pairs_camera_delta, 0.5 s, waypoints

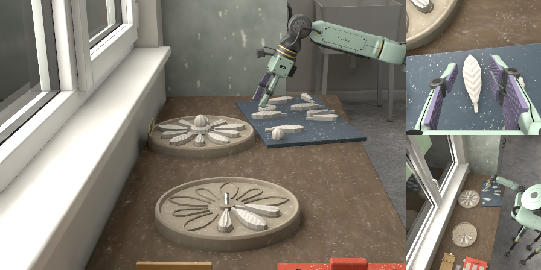R 183 -109 1954, -42 87 27, -4 -31 95, 50. Base. Camera 582, -3 -95 -31

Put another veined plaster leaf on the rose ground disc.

position x=-1 y=+26 z=+5 rotation rx=+0.1 ry=-0.9 rz=-0.3 | base forward=+0 left=+0 turn_left=+0.0
